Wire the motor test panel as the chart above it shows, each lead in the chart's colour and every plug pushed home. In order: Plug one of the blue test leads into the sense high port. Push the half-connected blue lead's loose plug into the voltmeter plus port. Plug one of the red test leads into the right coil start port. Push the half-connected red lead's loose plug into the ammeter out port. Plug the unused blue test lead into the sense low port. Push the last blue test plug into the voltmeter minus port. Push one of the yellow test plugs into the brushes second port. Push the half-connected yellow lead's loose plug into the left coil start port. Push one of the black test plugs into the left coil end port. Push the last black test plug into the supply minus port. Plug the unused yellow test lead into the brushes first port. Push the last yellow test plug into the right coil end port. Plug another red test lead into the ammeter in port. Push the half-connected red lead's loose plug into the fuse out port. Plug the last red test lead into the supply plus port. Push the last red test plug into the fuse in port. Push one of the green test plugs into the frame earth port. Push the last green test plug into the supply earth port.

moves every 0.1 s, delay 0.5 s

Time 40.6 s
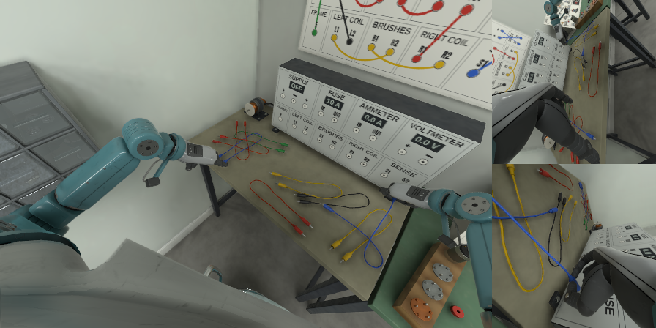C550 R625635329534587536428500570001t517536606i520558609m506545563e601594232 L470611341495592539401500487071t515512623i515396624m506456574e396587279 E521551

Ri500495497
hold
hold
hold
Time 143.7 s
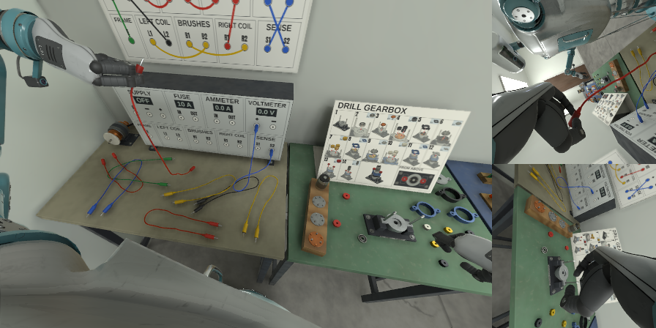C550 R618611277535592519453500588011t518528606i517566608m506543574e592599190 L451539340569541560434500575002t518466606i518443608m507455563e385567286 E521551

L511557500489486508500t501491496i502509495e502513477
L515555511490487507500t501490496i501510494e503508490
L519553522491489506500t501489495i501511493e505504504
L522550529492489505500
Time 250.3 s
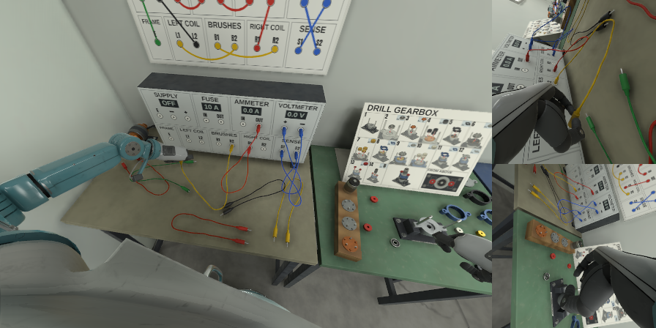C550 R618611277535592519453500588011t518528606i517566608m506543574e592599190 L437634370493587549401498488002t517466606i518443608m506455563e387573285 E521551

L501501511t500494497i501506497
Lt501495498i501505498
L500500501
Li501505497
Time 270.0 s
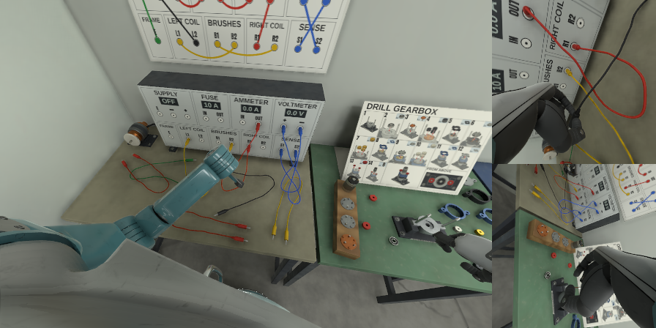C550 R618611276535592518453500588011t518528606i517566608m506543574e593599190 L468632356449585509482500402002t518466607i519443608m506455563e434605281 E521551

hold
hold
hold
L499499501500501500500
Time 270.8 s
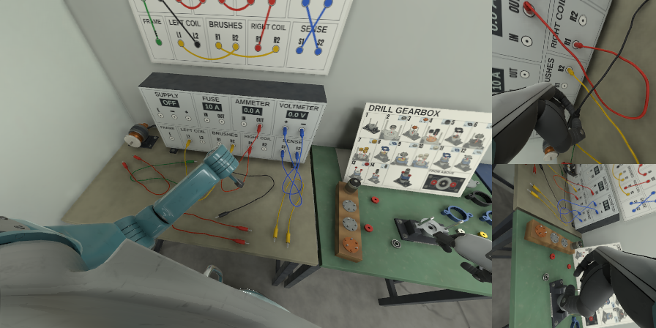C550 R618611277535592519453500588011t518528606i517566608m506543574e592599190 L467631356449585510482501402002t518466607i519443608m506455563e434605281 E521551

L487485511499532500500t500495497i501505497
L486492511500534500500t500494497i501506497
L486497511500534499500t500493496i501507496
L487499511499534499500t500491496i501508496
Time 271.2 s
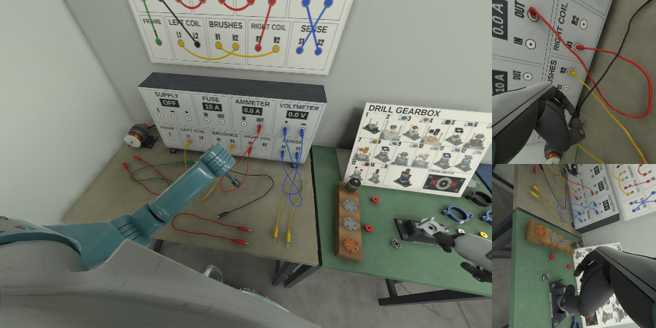C550 R618611277535592519453500588011t518528606i517566608m506543574e592599190 L466627357450585515471501404002t518466607i519443608m506455563e427603282 E521551

L486501511498535499500t501490495i502509495
L486502512499535499500t501489494i502510494
L486506512499533499500
L486512512499531499500
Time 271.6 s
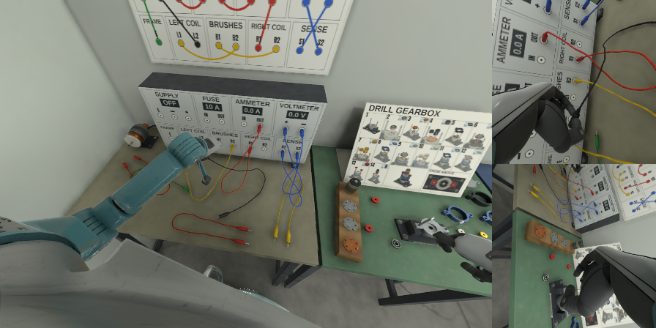C550 R618611277535592519453500588011t518528606i517566608m506543574e592599190 L461622363462585536431500428002t518466606i519443608m506455563e406594283 E521551

L486521514499528500500
L489528517499525500500
L496526521500519499500
L502518524500511499500
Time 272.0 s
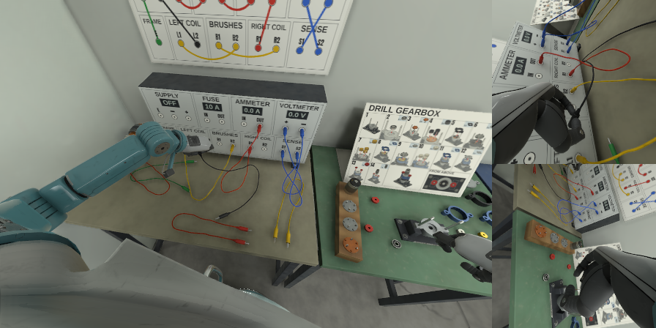C550 R618611277535592519453500588011t518528606i517566608m506543574e592599190 L457622368485586548404499471002t517466606i518443608m506455563e391576288 E521551

L503509522500505500500t501490495i502509495
L503503516
L501501508t501493496i502507496
Lt500496498i500505497
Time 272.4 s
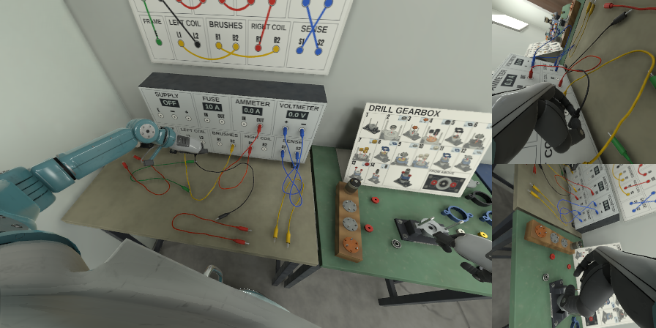C550 R618611277535592519453500588011t518528606i517566608m506543574e592599190 L452632374504587549400500509002t517466606i518443608m506455563e397576295 E521551

L500500500
hold
hold
hold
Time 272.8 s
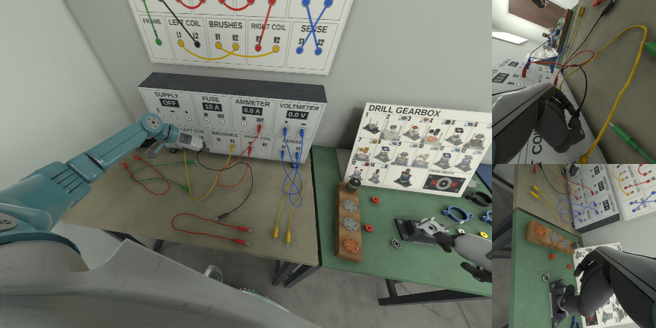C550 R618611277535592519453500588011t518528606i517566608m506543574e592599190 L454635382508587549401501516002t517466606i519443608m506455563e404579300 E521551

hold
L500500501500501500500
L500501502499503500500
L501501503498504501500
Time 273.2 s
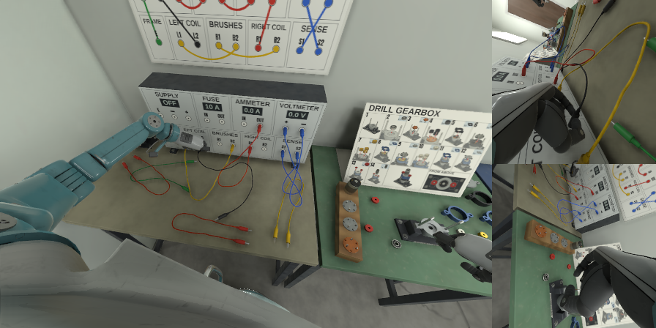C550 R618611277535592519453500588011t518528606i517566608m506543574e592599190 L454635383508587549401500516002t517466606i518443608m506455563e404579300 E521551

L501501504498504501500
L500501504499503500500
L501500505
L501500505
L501499505
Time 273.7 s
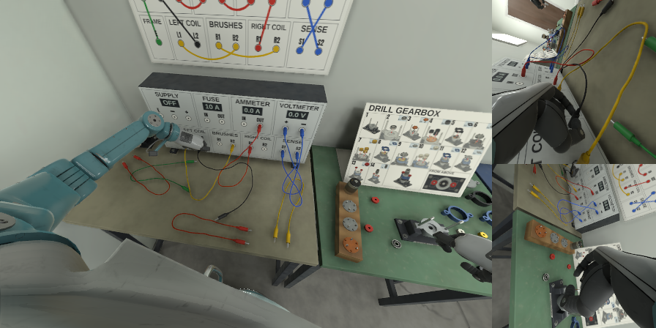C550 R618611277535592519453500588011t518528606i517566608m506543574e592599190 L454635383509588547402500519002t517466606i518443608m506455563e406579302 E521551

L501498505
L501498505i501505497
Lt500494497i501506497
Lt500493496i501507496
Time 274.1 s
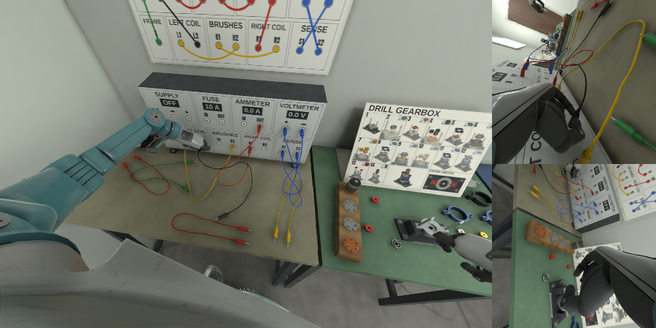C550 R618611277535592519453500588011t518528606i517566608m506543574e592599190 L454636385511588546402500522002t517466606i518443608m506455563e409578305 E521551

Lt500492496i502508496
L500500502500500500500t500489495i502510494
L500500504500501500500t501482490i503517489m500500501
L501499506500502500500t503475483i505523482
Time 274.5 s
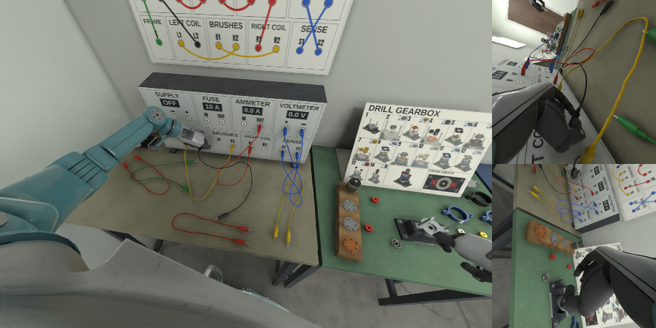C550 R618611277535592519453500588011t518528606i517566608m506543574e592599190 L454635386510588546402500522002t518466606i519443607m506455563e410578306 E521551

L501499508500503500500
L501499509500503500500t502474482i505523482
L500499509500502500500m500500499
L500498510501502500500
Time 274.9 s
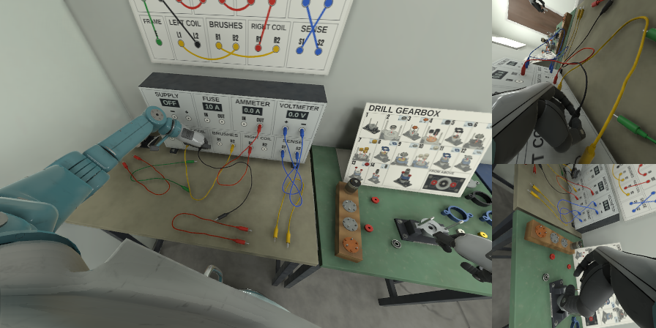C550 R618611277535592519453500588011t518528606i517566608m506543574e592599190 L454635387511588546403500522002t518466606i519443607m506455563e411578306 E521551

L500498512501502500500
L500497513501502500500
L500497514501502500500
L501496515502502500500
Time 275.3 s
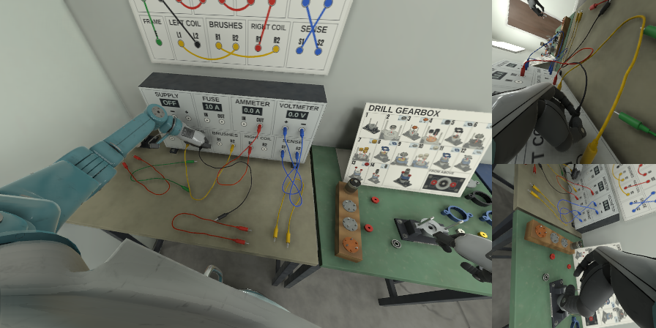C550 R618611277535592519453500588011t518528606i517566608m506543574e592599190 L455636388513589544404500527000t521464606i519443607m506455563e415577309 E521551

L501496514t499478486i506524483
L501497510501500499500
hold
hold
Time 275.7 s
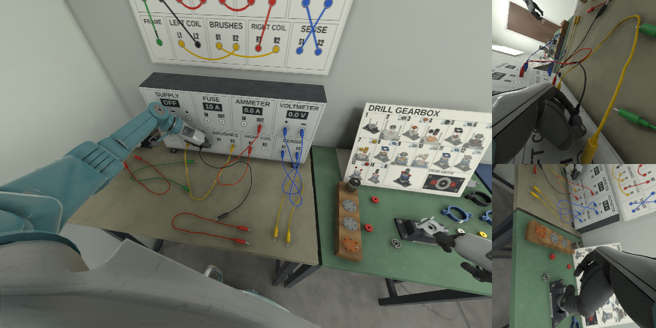C550 R618611277535592519453500588011t518528606i517566608m506543574e593599191 L455636390514589543405500531000t523462604i519443607m506455563e419575313 E521551

L500502502500500500500
hold
hold
hold
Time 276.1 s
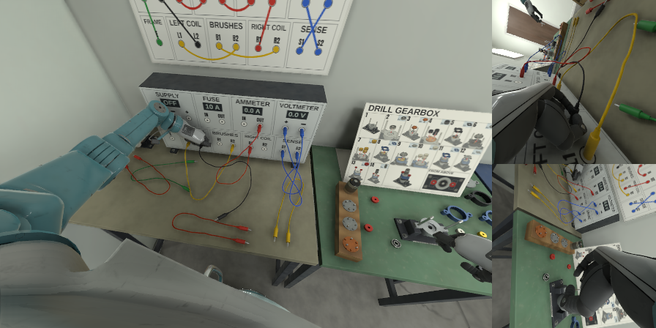C550 R618611277535592519453500588011t518528606i517566608m506543574e593600191 L455636391515589544406500533000t524462604i518443608m506455563e421574315 E521551

L500501501500500500500
hold
hold
hold
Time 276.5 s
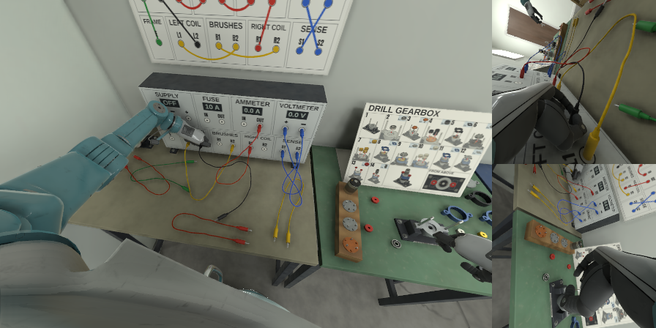C550 R618611277535592519453500588011t518528606i517566608m506543574e592599190 L455636391516589544406500533000t523462604i518443608m506455563e420575314 E521551

hold
L500500500
hold
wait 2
L500500502t499484491i504517489
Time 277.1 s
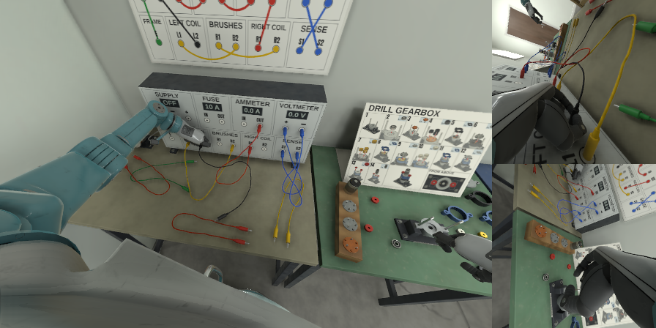C550 R618611277535592519453500588011t518528606i517566608m506543574e592599190 L455636390516589543406500534000t523462604i518443608m506455563e420575313 E521551

L501498507501499500500t500496498i501505498
L502497510t500501500i500500501
Lt499502500i500499500
Lt499502500i500499499
Lt499503501i500499499
